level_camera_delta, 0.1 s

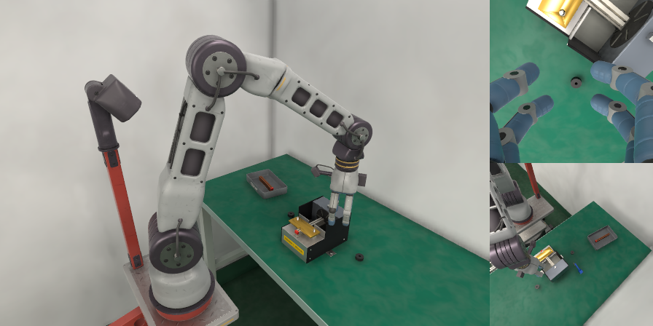R 254 559 751, 0 100 -1, 36 1 93, 47, tips 19 -37 147, 18 26 146, -18 28 147, -18 -27 147. Base. Camera 715, -1 46 89, 100 3 0

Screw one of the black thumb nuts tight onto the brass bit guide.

R517505492500484500488t500511500i500497500m500496500r500504500 B500500500
